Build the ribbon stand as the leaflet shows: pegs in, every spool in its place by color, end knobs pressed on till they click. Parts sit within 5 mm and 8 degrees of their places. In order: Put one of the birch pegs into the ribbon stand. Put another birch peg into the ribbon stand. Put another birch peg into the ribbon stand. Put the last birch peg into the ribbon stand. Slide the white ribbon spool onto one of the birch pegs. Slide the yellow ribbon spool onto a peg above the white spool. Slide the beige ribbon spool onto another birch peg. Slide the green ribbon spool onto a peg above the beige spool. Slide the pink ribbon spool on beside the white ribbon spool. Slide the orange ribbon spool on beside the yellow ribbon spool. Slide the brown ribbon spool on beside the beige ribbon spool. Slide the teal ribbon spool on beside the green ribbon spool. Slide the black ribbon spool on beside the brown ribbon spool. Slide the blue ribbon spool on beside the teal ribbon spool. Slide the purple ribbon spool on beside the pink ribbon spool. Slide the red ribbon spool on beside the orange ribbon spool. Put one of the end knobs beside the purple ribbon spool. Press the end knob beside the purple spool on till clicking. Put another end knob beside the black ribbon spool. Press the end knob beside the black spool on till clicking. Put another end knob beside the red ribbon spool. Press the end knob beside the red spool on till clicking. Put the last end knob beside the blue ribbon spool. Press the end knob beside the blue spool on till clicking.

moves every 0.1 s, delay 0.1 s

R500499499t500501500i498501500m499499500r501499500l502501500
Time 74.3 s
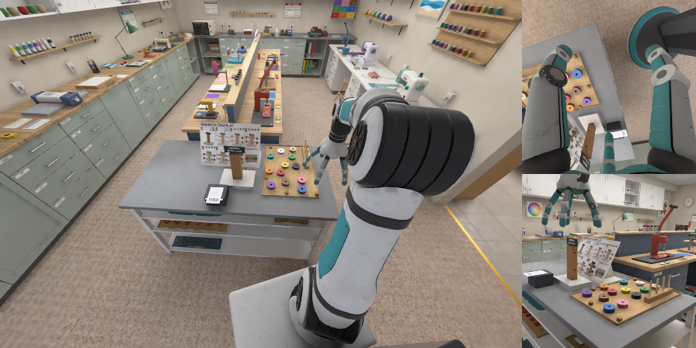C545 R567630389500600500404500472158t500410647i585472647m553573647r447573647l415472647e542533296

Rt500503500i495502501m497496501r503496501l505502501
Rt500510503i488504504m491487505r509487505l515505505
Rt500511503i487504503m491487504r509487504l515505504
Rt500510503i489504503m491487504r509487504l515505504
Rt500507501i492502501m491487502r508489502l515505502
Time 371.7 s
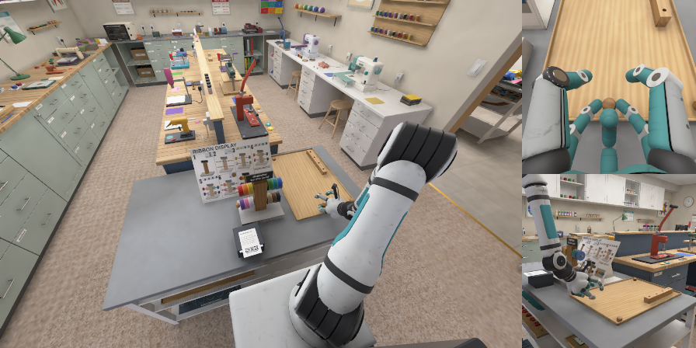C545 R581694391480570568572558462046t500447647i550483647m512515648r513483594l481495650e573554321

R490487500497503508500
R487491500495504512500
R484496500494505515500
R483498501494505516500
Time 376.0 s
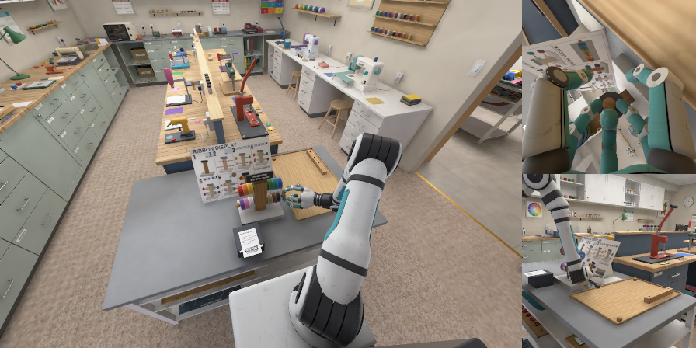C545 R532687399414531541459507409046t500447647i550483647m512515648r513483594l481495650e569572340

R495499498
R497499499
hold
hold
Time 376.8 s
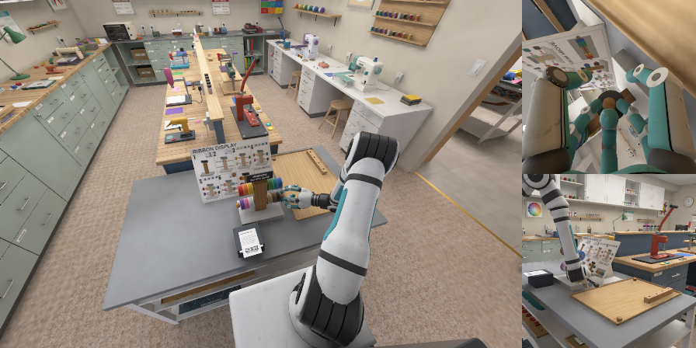C545 R529687398414531541459507409047t500447647i550483647m513516648r513483594l481494650e568572340

Rl498499500
Rm501502500l497499500
Rm501502500
Rm501502500l497499500
Rl497499500
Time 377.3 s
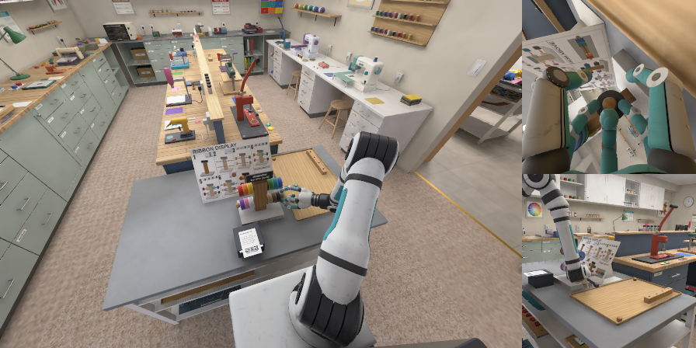C545 R529687398414531541459507409049t500447647i550483647m515519648r513483594l477493650e568572340

Rm500501499l497499500
hold
hold
R504499500l502500498
R507500500
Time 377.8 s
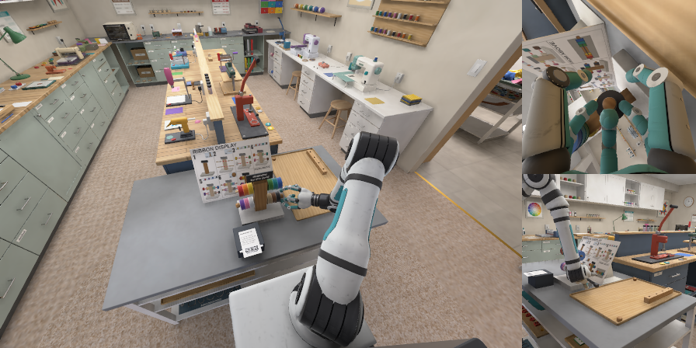C545 R529687398414531541459507409050t500447647i550483647m515520647r513483594l474492650e568572340

R509500501l503501498
R508499501
R505499500l501500499
hold
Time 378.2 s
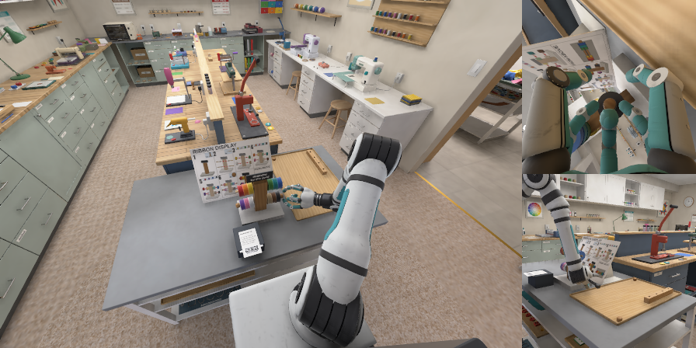C545 R532687399414531541459507409050t500447647i550483647m515520647r513483594l477493647e569572340

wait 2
Rm496495500l506502500
hold
Rm496495500l506502500
Rm496495500l506502500
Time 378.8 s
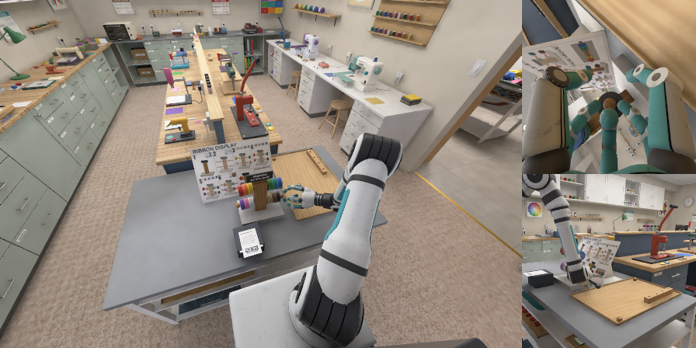C545 R533687399414531541459507409048t500447647i550483647m512517647r513483594l481494647e570573340

Rm496495500l506502500
Rm496495500l506502500
Rm496495500l506502500
Rm496495499l505502500
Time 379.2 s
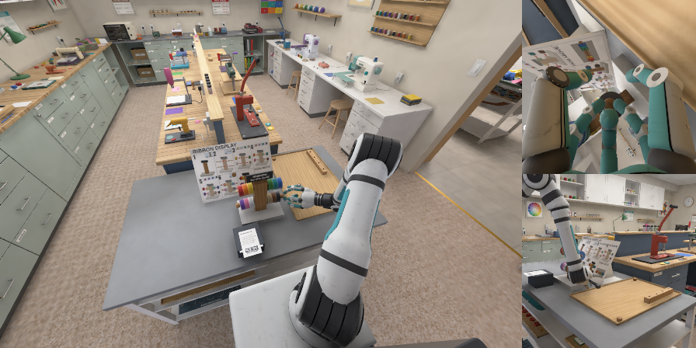C545 R533687399414531541459507409043t500447647i550483647m508512648r513483594l487496647e570573340

Rl504501499
Rl502501499
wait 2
R499499499
R497499499
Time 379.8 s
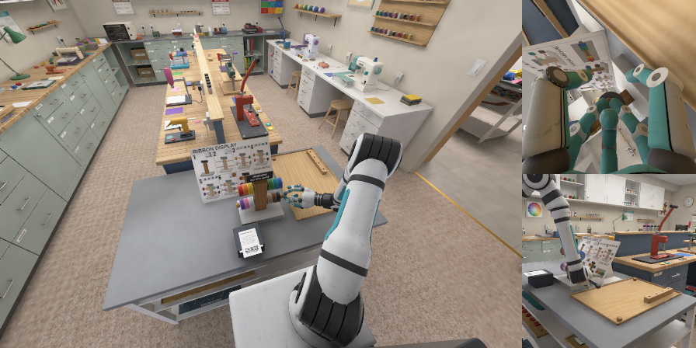C545 R533687399414531541459507409039t500447647i550483647m505507647r513483594l492497647e570573340

R496499498
R495499498
R494499497m500501500
R493499497m499503501
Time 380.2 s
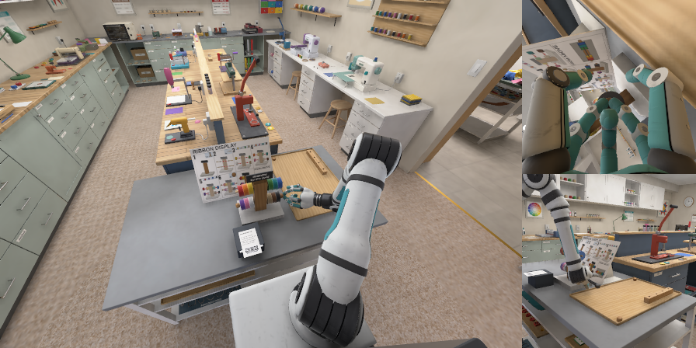C545 R532687399414531541459507409038t500447647i550483647m505505646r513483594l492497647e569572340

R493499498m498506502l499504500
R493499498m497510503l498507500
Rm496512504l498510500
Rm497514505
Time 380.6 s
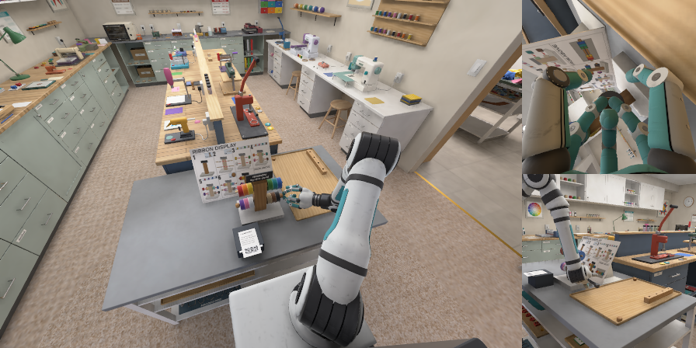C545 R530687398415531542458507409038t500447647i550483647m506503645r513483594l493494647e568572340

Rm497513504l498510500
hold
hold
hold
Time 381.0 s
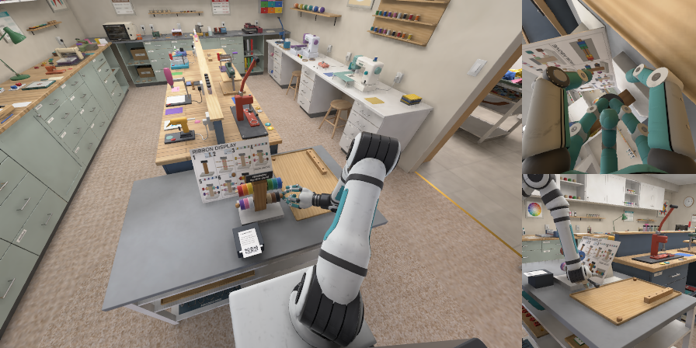C545 R530687398415531542458507409039t500447647i550483647m504507647r513483594l492498647e568572340

hold
hold
hold
hold
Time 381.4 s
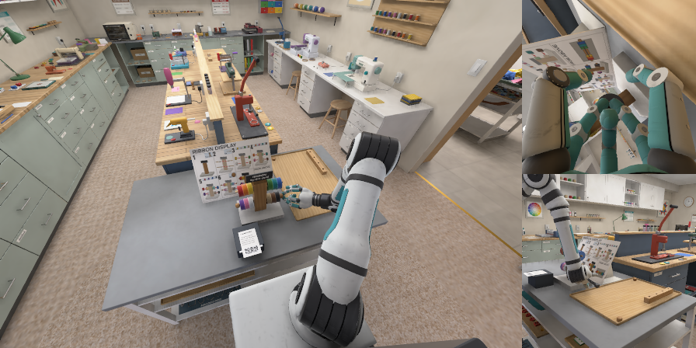C545 R530687398415531542458507409039t500447647i550483647m504508647r513483594l492498648e568572340

R496500497
R498500498
R500499499
R501499499
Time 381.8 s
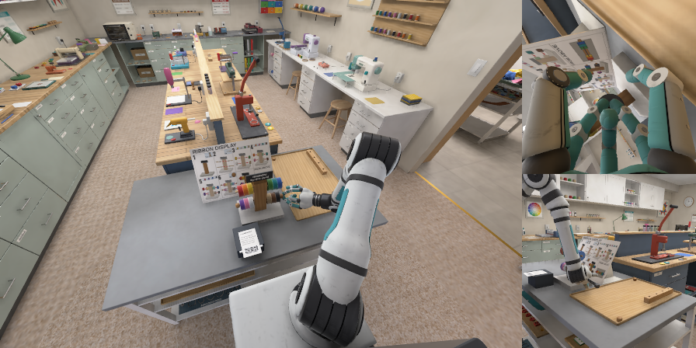C545 R530687398415531541458507409040t500447647i550483647m504509647r513483594l492499648e568572340

R501500499500500501500
R502500500
Rm504490497l503491499
Rm503486495l501490500
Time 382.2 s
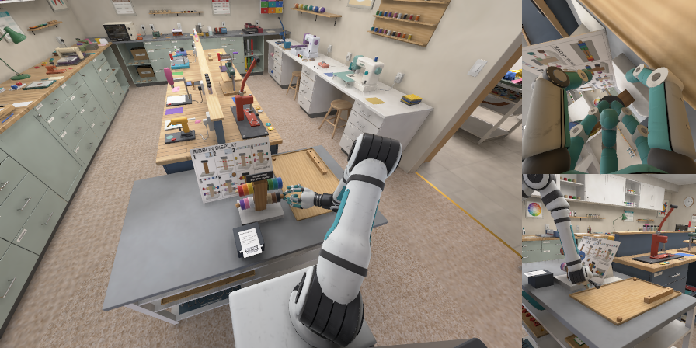C545 R532687399414531541459506409042t500447647i550483647m502513648r513483594l490503648e569573340

Rm501485494l502490499
R500499499m500495498l500499499
Rm499503501l500503500
Rm499506502l500504500
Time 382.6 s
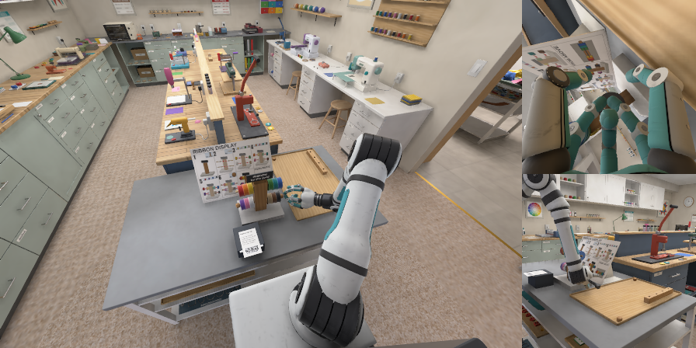C545 R532687399414531541459506409037t500447647i550483647m506500644r513483594l492493647e570573340

R501499499
Rm500503501
hold
hold
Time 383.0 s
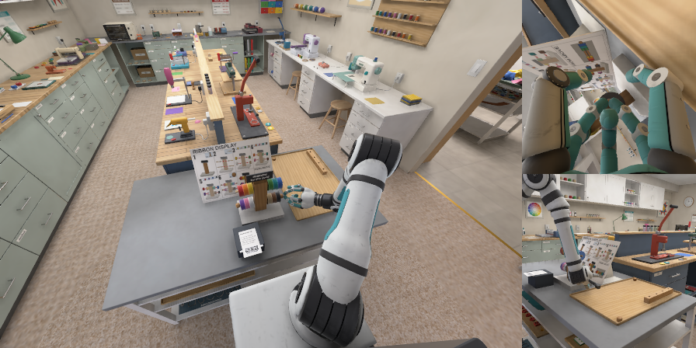C545 R533687399414531541459506409038t500447647i550483647m505506646r513483594l492497647e570573340

Rm503505501l494498501
hold
Rm504505501l494498501
Rm504505501l494498501
Rm504505500l494498500
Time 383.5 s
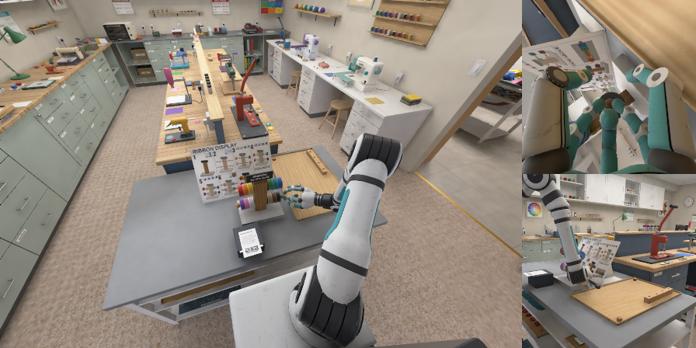C545 R532687399414531541459506409042t500447647i550483647m508510647r513483594l487495648e570573340

Rm504505500l494498500
Rm504505500l494498500
Rm503505500l494498500
Rm503505500l494498500
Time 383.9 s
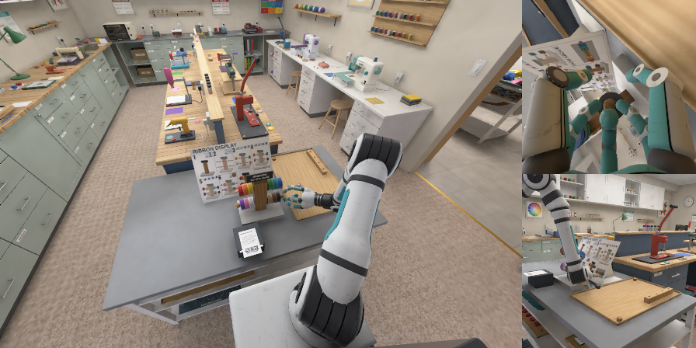C545 R532687399414531541459506409047t500447647i550483647m513517647r513483594l479493648e570573340

Rl496499499
Rm502503500
hold
hold
R497499498
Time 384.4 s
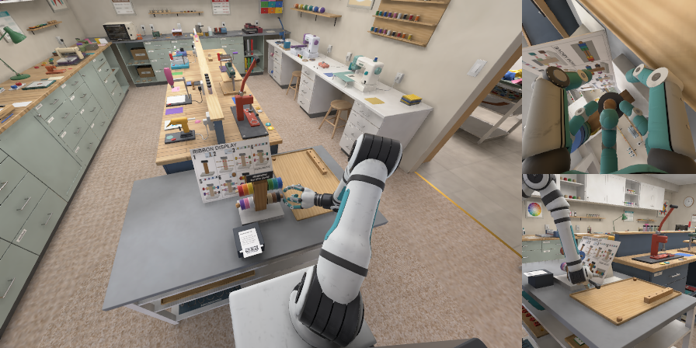C545 R532687399414531541459506409051t500447647i550483647m515521647r513483594l475492647e570573340

R494499498
R493499498
R493499498
R493499498
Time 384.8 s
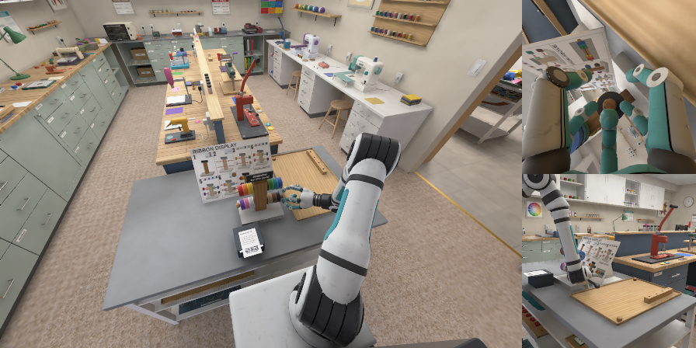C545 R531687399414531541459506409051t500447647i550483647m516521647r513483594l475492647e569572340

R493499498
R496499499501501500500
hold
R500499499500500500500
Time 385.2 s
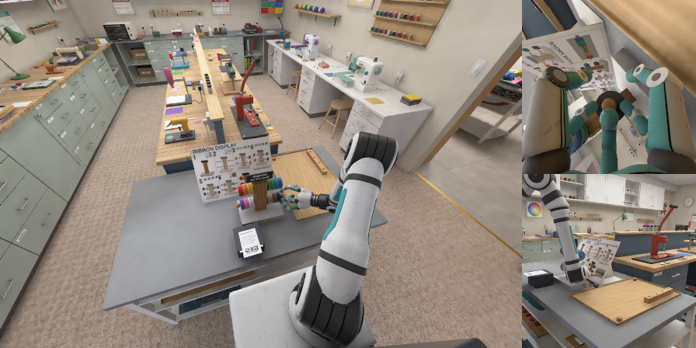C545 R528687398414531542458507409051t500447647i550483647m516521647r513483594l475492647e567572341

hold
Rm496495501l506502501
hold
Rm496495500l506502501
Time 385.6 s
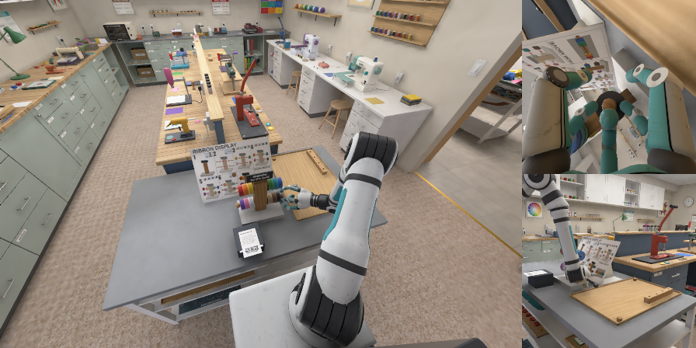C545 R528687398414531542458507409051t500447647i550483647m516521647r513483594l475492647e567572341

Rm496494499l507502499
Rl505502499
Rm497496499
Rm496494497l506503497
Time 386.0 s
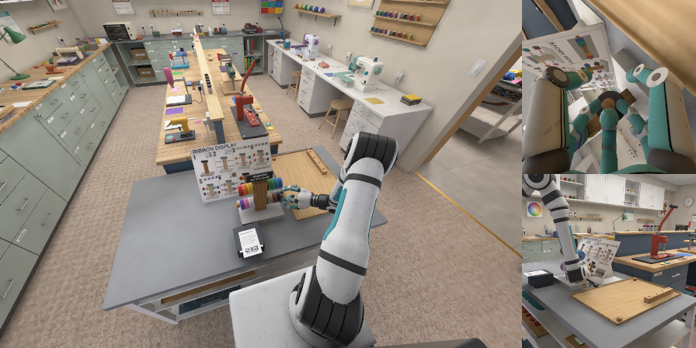C545 R528687398414531542458507409046t500447647i550483647m512516648r513483594l482494648e567572341

Rm494493495l508504496
Rm493493495l510505494
Rm492493495l511506494
Rm491492494l512506493
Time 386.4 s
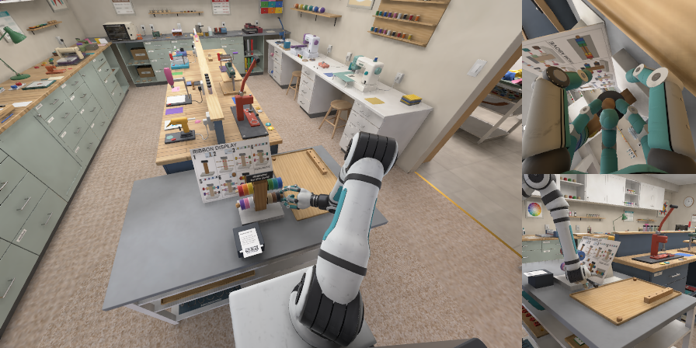C545 R528687398414531542458507409045t500447647i550483647m511514648r513483594l483494648e567572341

Rl512507493
hold
hold
R502499500
R503499500
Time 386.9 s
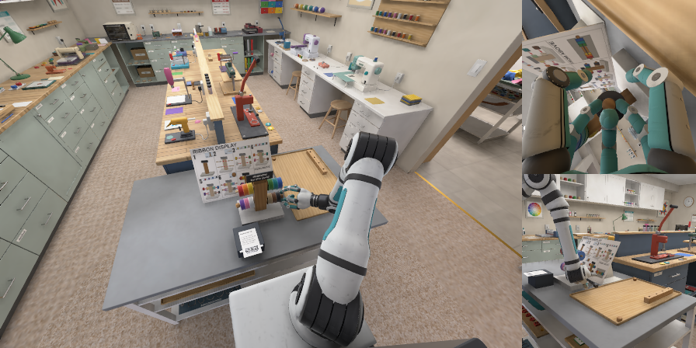C545 R528687398414531542458507409045t500447647i550483647m511514648r513483594l483494647e567572341

R503499500
R502499500
R501499500
hold
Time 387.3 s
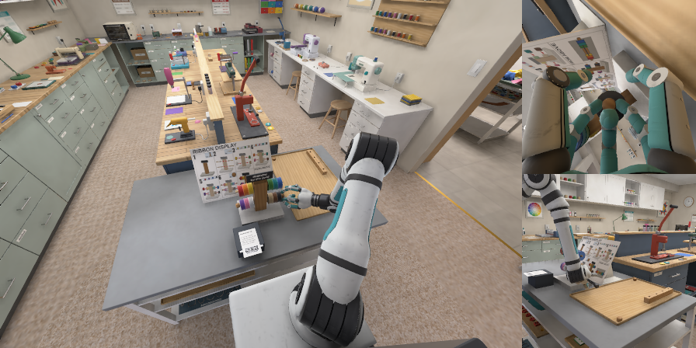C545 R529687399414531542458507409045t500447647i550483647m511514648r513483594l483494647e568572341

hold
R500499499
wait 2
R500498499
R499497499
R496497498
R494498497
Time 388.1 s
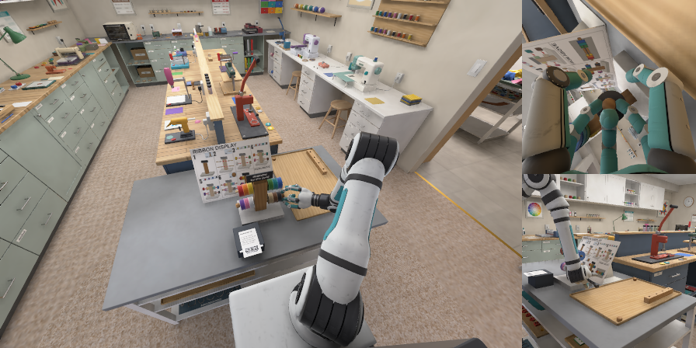C545 R529687399414531542458507409045t500447647i550483647m512514648r513483594l483494647e568572340

R495499498
hold
R500501499
R501502499
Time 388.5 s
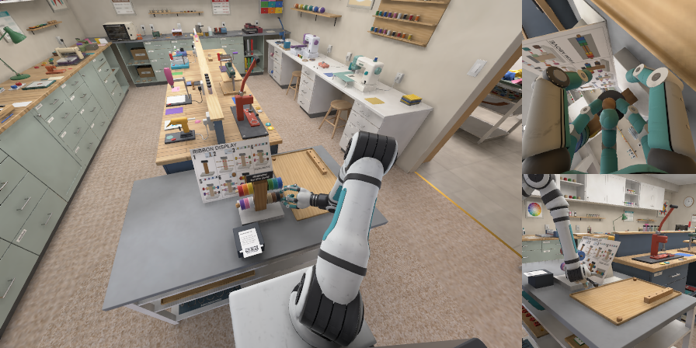C545 R527686398415531542458507409045t500447647i550483647m512513647r513483594l483494647e567571341

hold
hold
hold
Rm504505500l494498500
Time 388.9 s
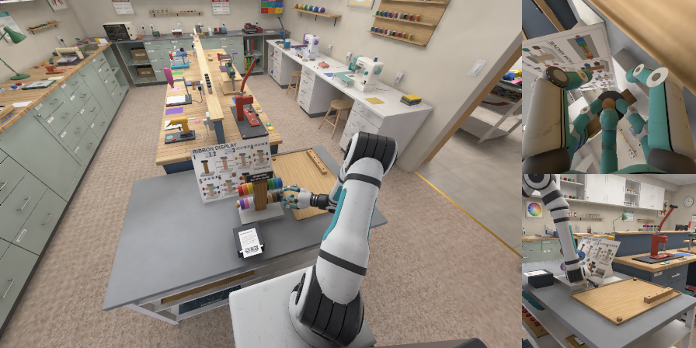C545 R528687398414530542458507409045t500447647i550483647m511514647r513483594l483494647e567572341

hold
Rm504505500l494498500
Rl494498500
Rm500501500l498499500
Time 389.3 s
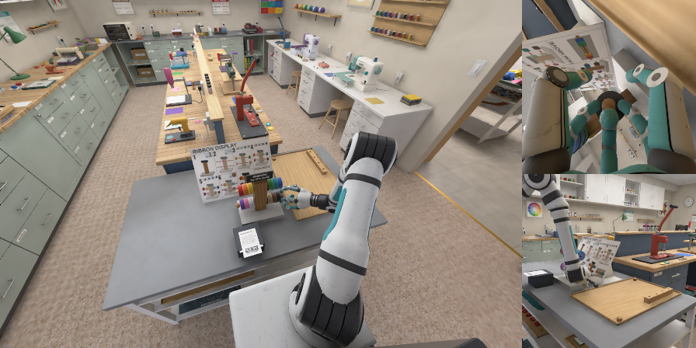C545 R528687398414531542458507409048t500447647i550483647m514517647r513483594l479493647e567572341

hold
Rl501501500
hold
hold
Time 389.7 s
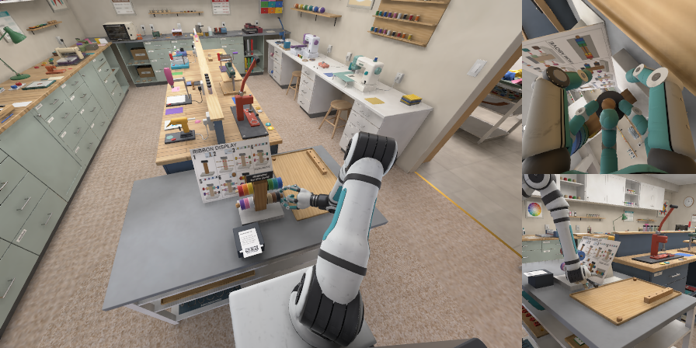C545 R528687398414531542458507409050t500447647i550483647m515519647r513483594l476492647e567572341

R506495494
R513491489
R518489487502500498500
R521491489503499496500
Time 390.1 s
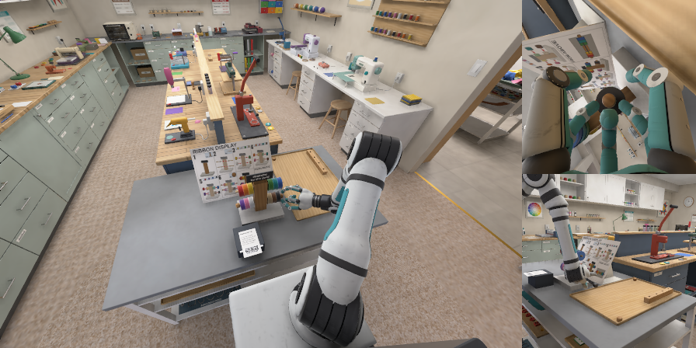C545 R531685396415531542458507410050t500447647i550483647m515519647r513483594l477493647e569570339

R526494493506497492500
R530498497509497488500
R531501499510497486500
R530503500510496485500
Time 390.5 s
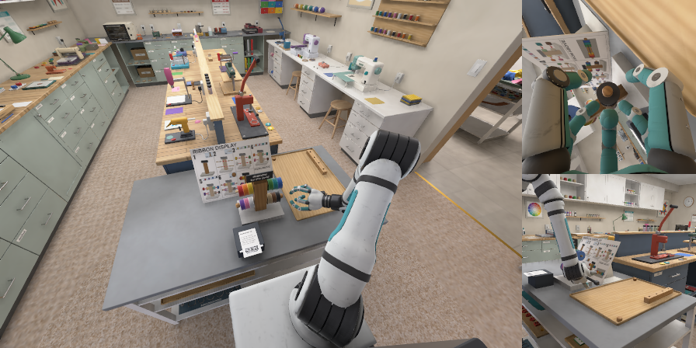C545 R542683393417537543462520410050t500447647i550483647m515519647r513483594l477493647e573566333

R530502501511496484500
R531502502511496484500
R531503502510496484500
R531503502510496484500
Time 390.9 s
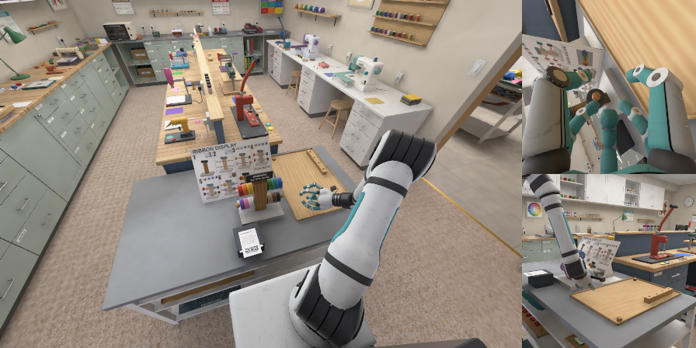C545 R554685394424547545473539412050t500447647i550483647m515519647r513483594l477493647e576564329

R531502503510496484500
R531502503510495484500
R531502503510495484500
R532502502510496484500
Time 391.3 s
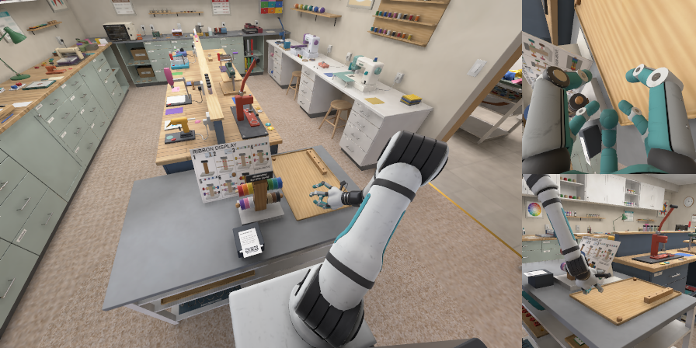C545 R570687396434558548493559419050t500447647i550483647m515519647r513483594l477493647e579562326

R532502502509496484500
R532501502509495484500
R532500503509495484500
R532501502509495484500
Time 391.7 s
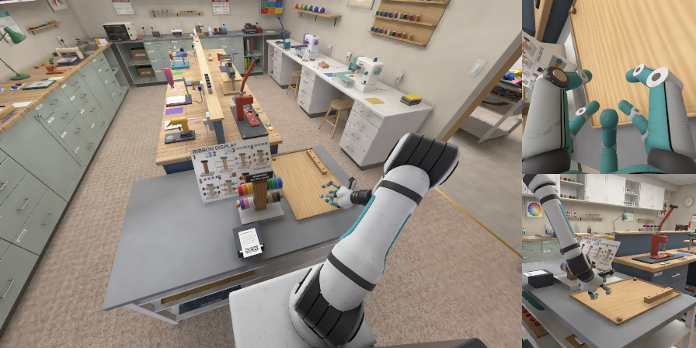C545 R584688397446565553514569429050t500447647i550483647m515519647r513483594l477493647e581562323

R533501502509495484500
R533500502509495484500
R533499502509496484500
R533499502508495483500
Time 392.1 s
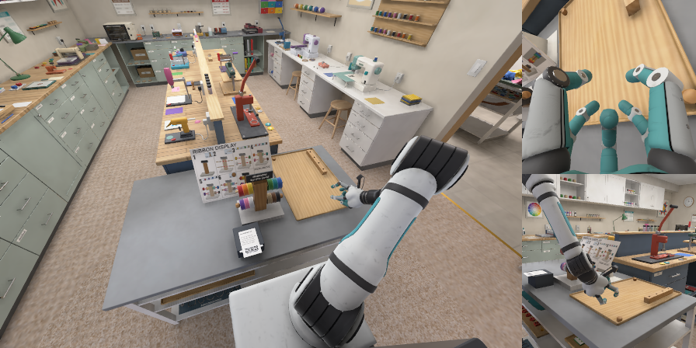C545 R599689399457569558536572441050t500447647i550483647m515519647r513483594l477493647e584563321

R533499502508495483500
R534499502508495483500
R533500502507495484500
R529501501506496485500
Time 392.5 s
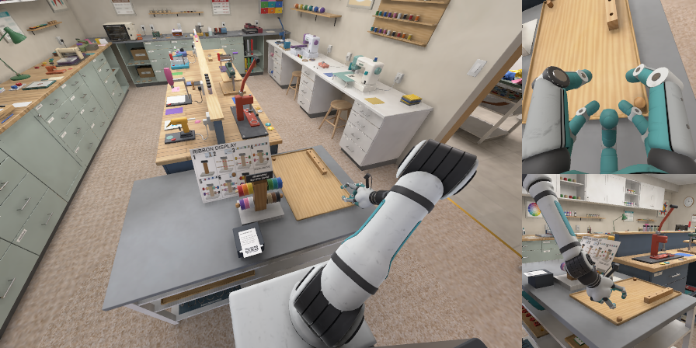C545 R615689400470571564558567453050t500447647i550483647m515519647r513483594l477493647e587564319

R521501500504497489500
R513501500503498493500
R507500500502499496500
R503499499501500497500
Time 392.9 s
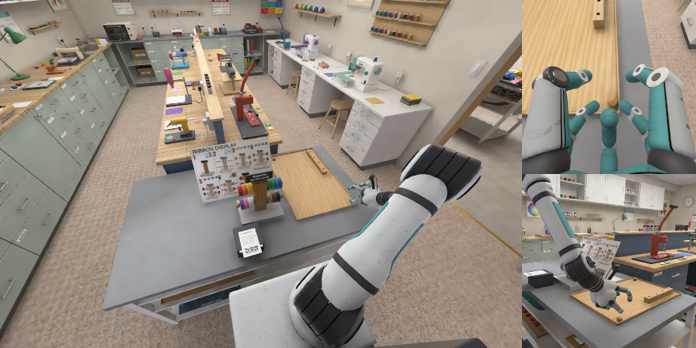C545 R625690401479571567571559461050t500447647i550483647m515519647r513483594l477493647e590566318

R501499499
hold
hold
hold
hold
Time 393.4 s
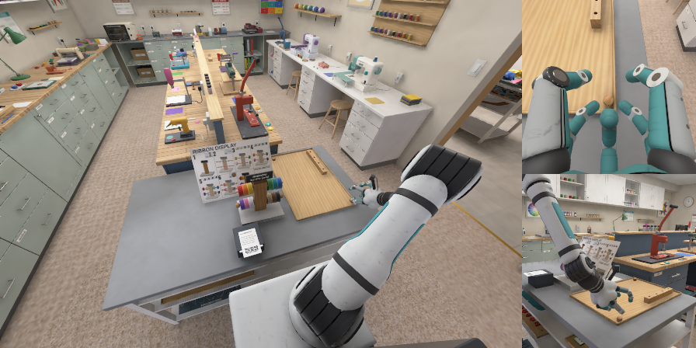C545 R626690401480571568572557461050t500447647i550483647m515519647r513483594l477493647e590566318

hold
hold
R498499499
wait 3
R497504506500499500500
R495510511
